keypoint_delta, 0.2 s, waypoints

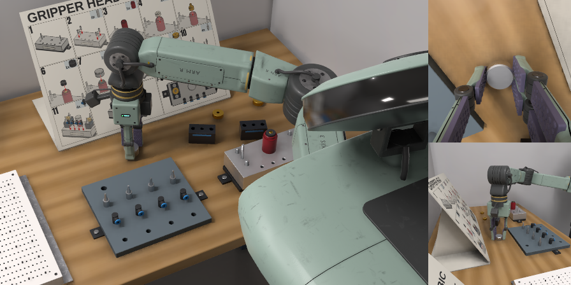R -150 1048 1110, 0 100 0, 2 0 100, 30. Base. Camera 1070, 2 68 73, 100 -3 0

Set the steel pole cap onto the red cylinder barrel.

R500491500501500530499500470 B500500500
